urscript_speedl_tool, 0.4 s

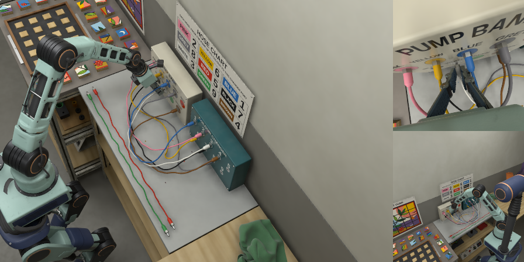R -73 1471 1196, 36 91 22, 51 1 -86, 14. Base. Camera 1543, 5 83 56, 100 -6 0

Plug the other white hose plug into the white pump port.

speedl(in_tool([0.031, 0.001, 0.010, -0.01, 0.07, 0.00]), a=5)
rq_move(242)
set_base([0.000, 0.000, 0.000])
